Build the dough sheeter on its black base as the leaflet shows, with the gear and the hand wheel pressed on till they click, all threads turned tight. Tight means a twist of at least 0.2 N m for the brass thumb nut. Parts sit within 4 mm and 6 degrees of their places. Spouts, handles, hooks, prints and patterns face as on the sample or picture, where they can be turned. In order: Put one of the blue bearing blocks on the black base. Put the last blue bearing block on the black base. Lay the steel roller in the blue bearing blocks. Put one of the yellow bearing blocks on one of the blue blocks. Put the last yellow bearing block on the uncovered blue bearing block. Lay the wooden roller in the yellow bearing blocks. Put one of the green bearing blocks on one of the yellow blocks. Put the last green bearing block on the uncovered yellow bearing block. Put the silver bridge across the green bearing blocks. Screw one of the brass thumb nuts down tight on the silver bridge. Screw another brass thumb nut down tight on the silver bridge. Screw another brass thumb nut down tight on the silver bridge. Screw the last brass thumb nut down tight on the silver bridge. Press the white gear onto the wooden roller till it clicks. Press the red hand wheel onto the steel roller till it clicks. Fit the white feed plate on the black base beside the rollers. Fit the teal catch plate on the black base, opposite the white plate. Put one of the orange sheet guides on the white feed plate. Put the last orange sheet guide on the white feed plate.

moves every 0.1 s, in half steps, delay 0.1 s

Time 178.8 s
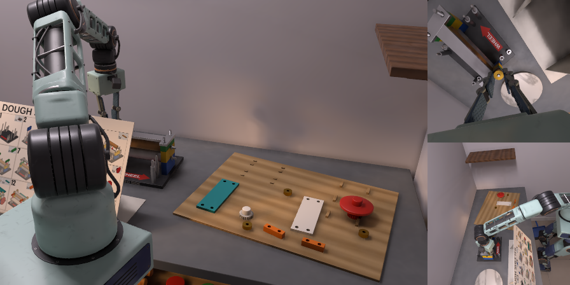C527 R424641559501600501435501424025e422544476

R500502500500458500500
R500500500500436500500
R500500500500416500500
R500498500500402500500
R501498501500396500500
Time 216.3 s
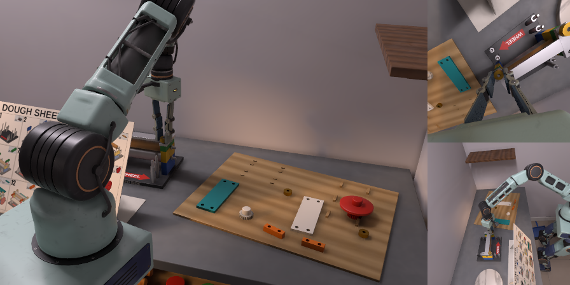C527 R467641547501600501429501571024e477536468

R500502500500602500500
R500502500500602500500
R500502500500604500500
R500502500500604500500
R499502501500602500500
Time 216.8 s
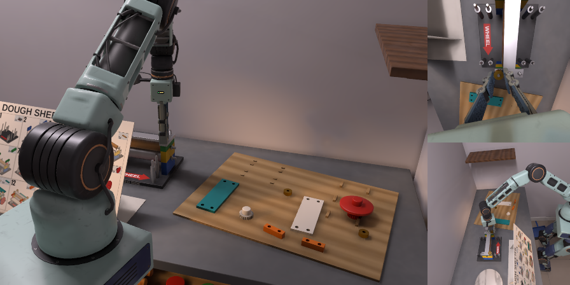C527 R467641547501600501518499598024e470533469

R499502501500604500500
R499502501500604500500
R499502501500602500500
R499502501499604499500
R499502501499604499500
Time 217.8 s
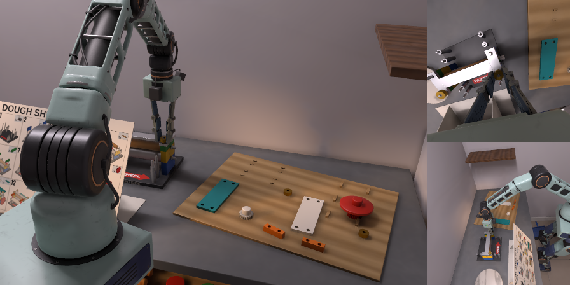C527 R467641547501600500590499456024e456531471

R499502501501604499500
R499502501501602499500
R499502501500602500500
R499504501500604500500
R499504501500604500500
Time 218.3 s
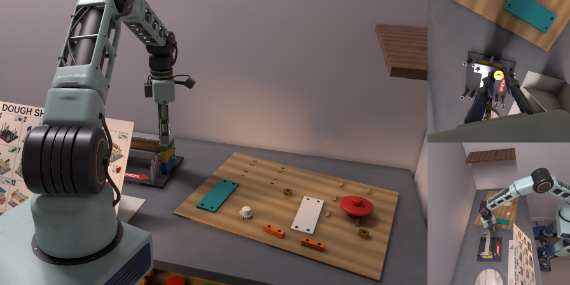C527 R467641547501600500504500400024e447532472

R499504501500602500500
R499504501501600499500
R499504501501584499500
R499504501500562500500
R499504501500534500500
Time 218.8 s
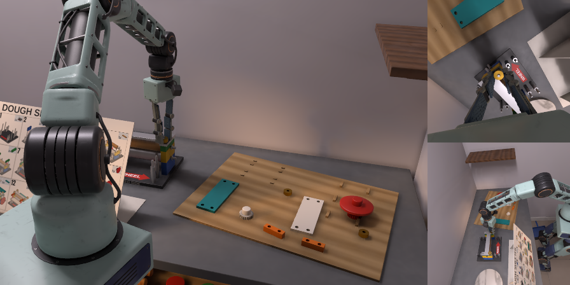C527 R467641547501600500433501426024e441534473

hold
hold
R499502501501490499510
R499502501501476499507
R500502500500456500500
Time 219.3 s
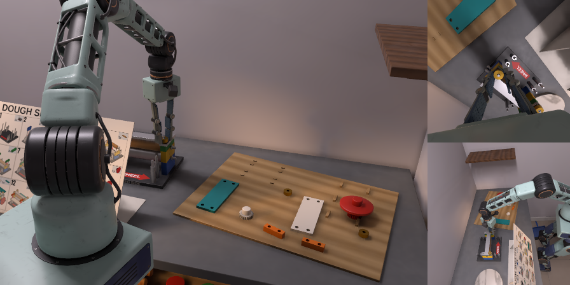C527 R466641548501600501429501429030e440534473

R501502499499436501500
R503500500500414500500
R500498500500400500500
R499498499500392500500
R501500499500392500500
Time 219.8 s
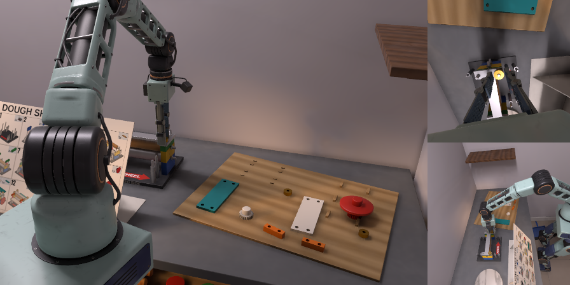C527 R466642547501600501507501400031e447532472

R501502499500392500500
R500500500500390500500
R500500500497390500500
R500500500497388500500
R500500500500390500500
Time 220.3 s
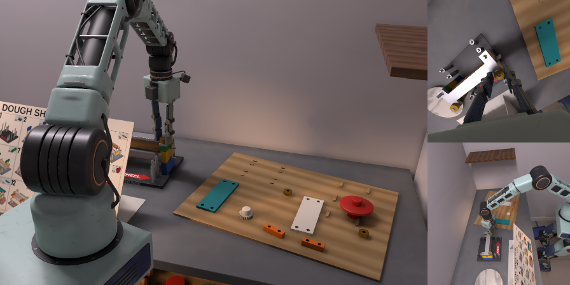C527 R467642547501600500584499446031e453531471

R500498500501390501500
R500498500500392500500
R501502499500390500500
R500502500500390500500
R500500500500392500500
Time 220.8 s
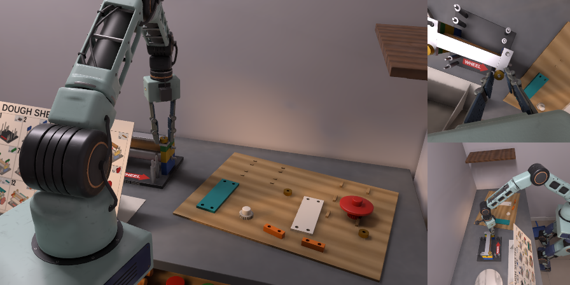C527 R467642547501600501584498554031e463532469

R500500500500390500500
R501500499500392500500
R501500499500390500500
R500500500500390500500
R500500500500388500500
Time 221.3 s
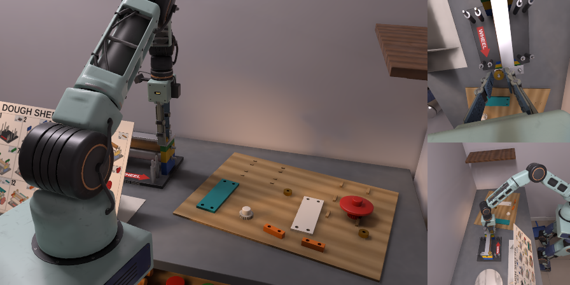C527 R467642547501600501507499600031e470533469

R500500500500394500500
R500500500500414500500
R501500501500440500468
R499500501500476500500
R500500500500512500500
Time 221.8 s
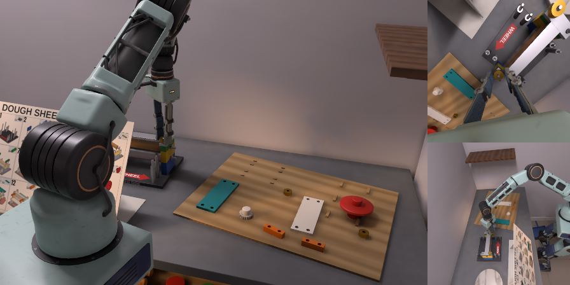C527 R467642547501600501435500576030e477536468

R500500500500542500500
R500500500500564500500
R500500500500580500500
R499500501500594500500
R499500501500600500500
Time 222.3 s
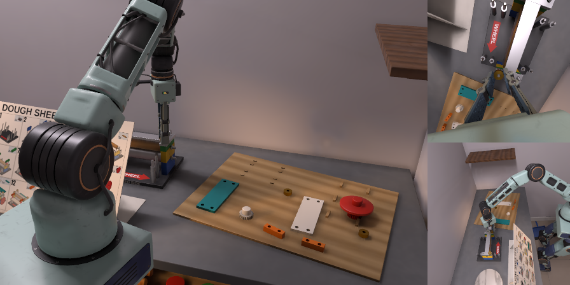C527 R467642547501600501482499598024e474535468

R499500501500602500500
R499502501500602500500
R499502501500602500500
R499502501500600500500
R499502501500602500500
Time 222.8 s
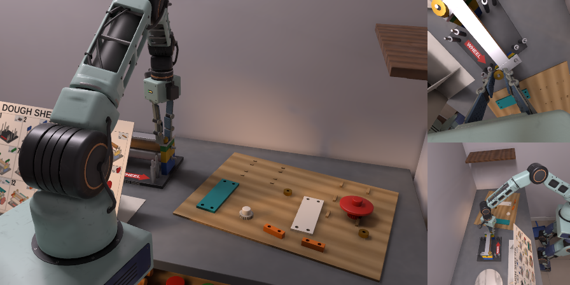C527 R467642547501600501571499571024e466532469

R499502501500600500500
R499502501500602500500
R499502501500600500500
R499502501500600500500
R499502501500602500500
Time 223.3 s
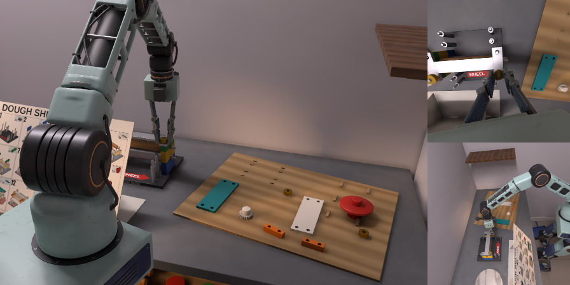C527 R467642547501600501597499474024e457531470

R499502501500602500500
R499502501500600500500
R499502501500602500500
R499502501500600500500
R499502501500602500500
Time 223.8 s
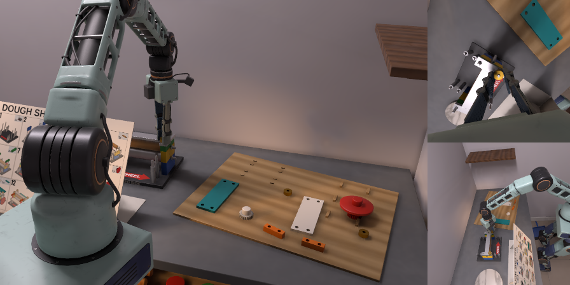C527 R467642547501600500543500410024e450532471

R499502501500602500500
R499502501501598499500
R499502501501584499500
R501502501500568500500
R501502501500550500500
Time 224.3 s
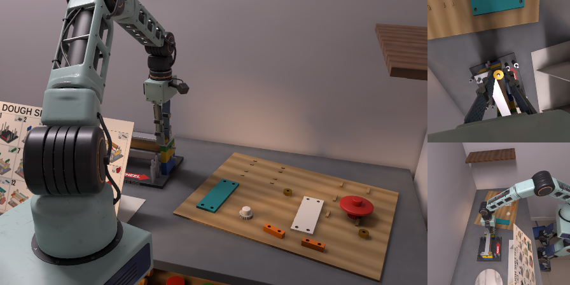C527 R466642547501600500456501410025e443533473

R500502500500540500500
R500502500501526499500
hold
R503502500500504500500
hold
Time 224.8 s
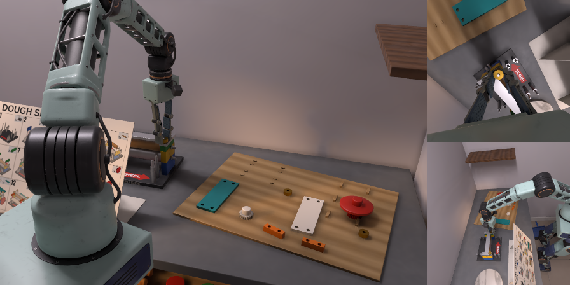C527 R466642547501600501441501420025e441534473

R501502499500502500510
R501502499500502500509
hold
hold
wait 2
R508484500500494500500
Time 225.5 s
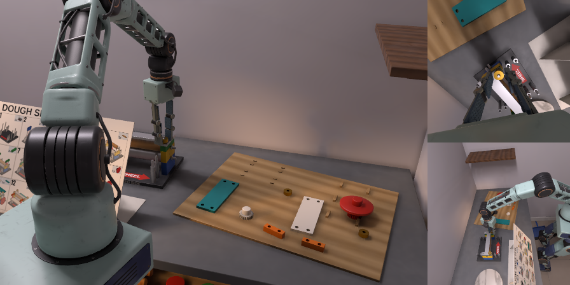C527 R467642547501600501440501420034e441534473

R521468495500484500500
R549470488500466500500
R576484480499450501503
R593494477499440501500
R594500476500436500504
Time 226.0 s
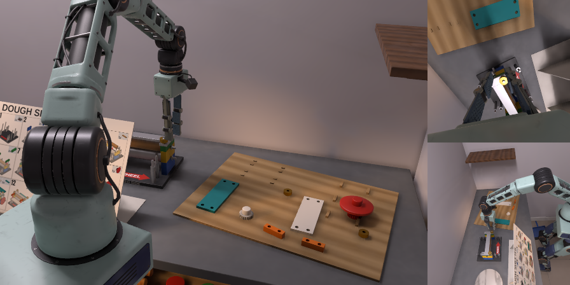C527 R479637544501600500466501406036e451530470

R591506476500436500500
R593510477500436500500
R594512476500436500500
R593512477500436500503
R593512477500436500500
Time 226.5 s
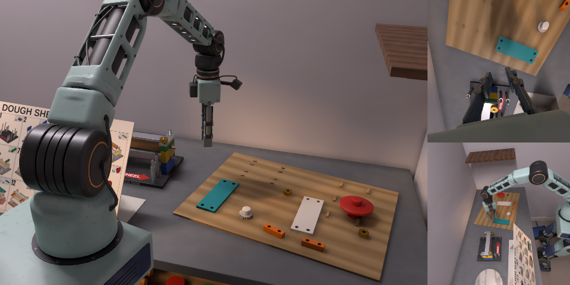C527 R502638538501600500520500402038e465531468

R594514476500438500500
R591514476500438500500
R591514476500436500503
R591518476501436501500
R593522477501436501500
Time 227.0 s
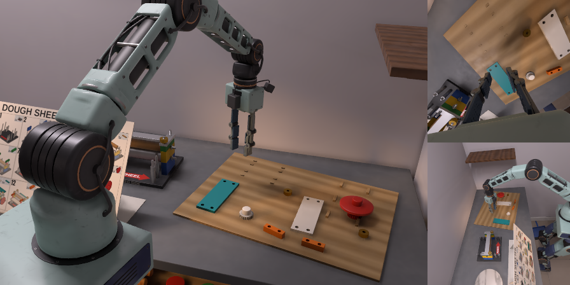C527 R527642532500600500572500430044e483537465

R594526476500436500500
R591532476501438499503
R590544477501438499500
R580552479501444499500
R558556485500460500500
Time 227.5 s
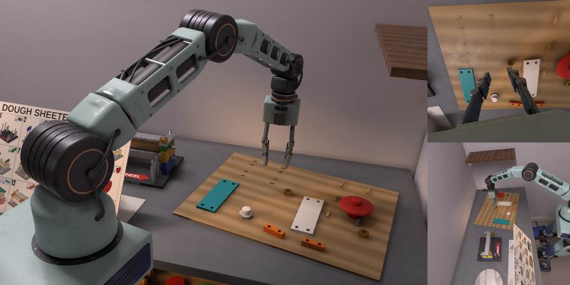C527 R552650525500600500598500482047e500551462

R532552492501478499500
R511540497
R501522501
R499510501500500500500
hold
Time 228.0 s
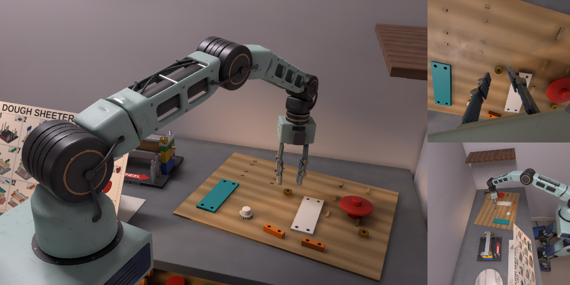C527 R561662523500600500600500503047e507563461

hold
hold
hold
R500504500500506500500
R500506500500512500500
R500510500500516500500
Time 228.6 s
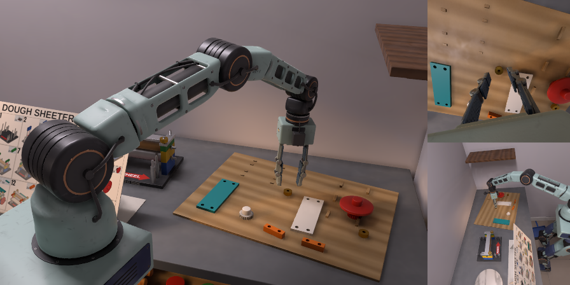C527 R561662523500600500600500501047e507563461

R500510500500518500500
R500512500500518500500
R501512499500516500500
R501520499500512500500
R500528500
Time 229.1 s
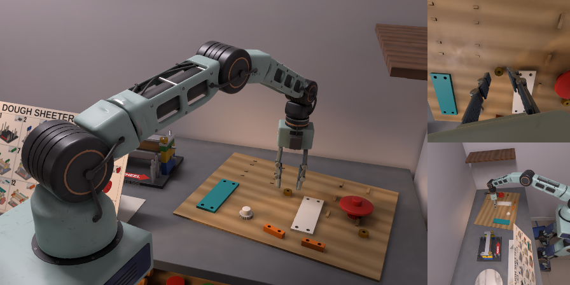C527 R561666523500600500599500484047e507565462

R500526500500502500500
R500518500
hold
hold
R500500500500500500460
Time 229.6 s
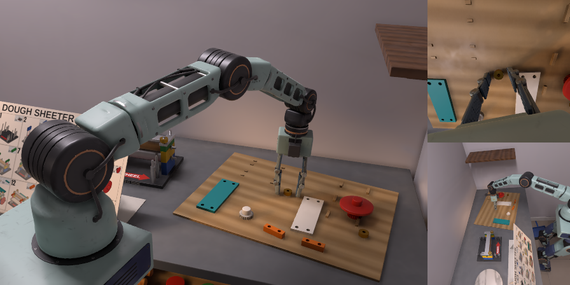C527 R561671523500600500598500482047e507568463

R500500500500500500460
R500500500500500500460
R500500500500500500467
hold
hold
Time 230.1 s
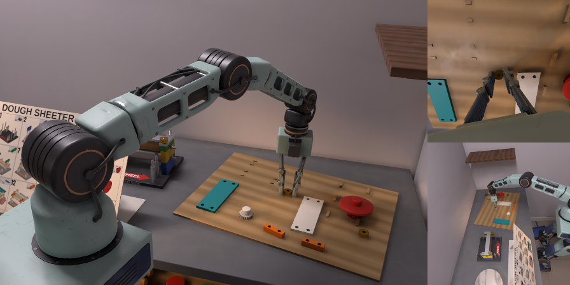C527 R561671523500600500598500482024e507568463

hold
hold
R500476500
R497452503500498500500
R486426506500488500500
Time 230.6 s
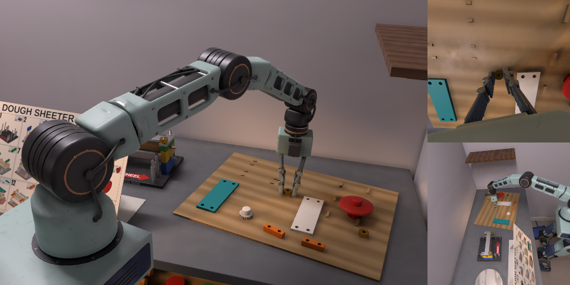C527 R561667523500600500598500483024e506564462

R473414511500478500500
R458408518500466500500
R441418525500454500500
R427432531500442500500
R420446532500436500500
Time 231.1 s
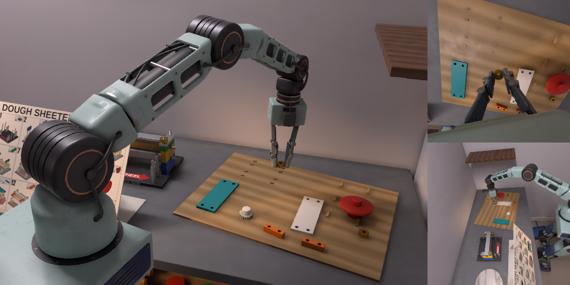C527 R550645528500600501599499514024e499547461

R416458534500434500500
R415466535500432500500
R412474538500430500500
R414480537500432500500
R414484537500430500500
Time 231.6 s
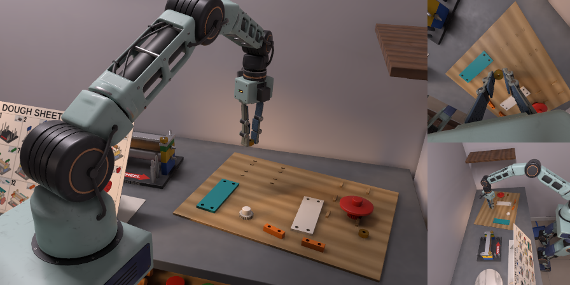C527 R529636536501600501575499566024e491539462

R414484537500430500500
R415488535500432500500
R412488536501430501500
R412488536501430501500
R415488535500432500500
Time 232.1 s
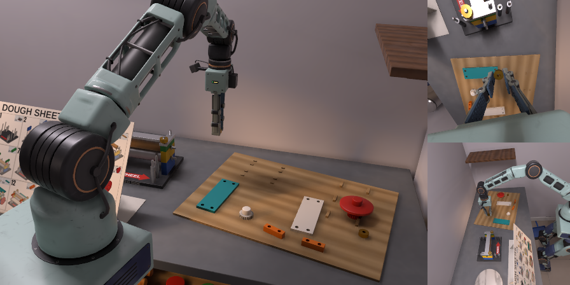C527 R505632546501600501518499598024e484537465

R414492537500432500500
R414494537500430500500
R416496534500430500500
R416500534500432500500
R432510529501446501500
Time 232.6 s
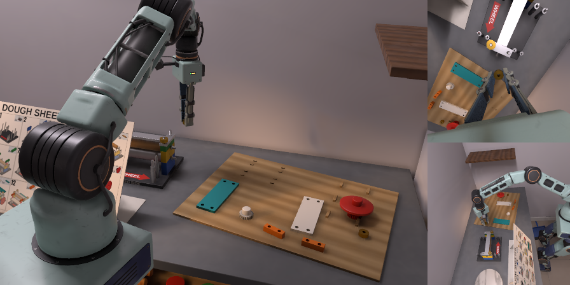C527 R481630556501600500454500589024e476541471

R451518520501462501500
R478520509501482501500
R492518503501494501500
R500510500
hold
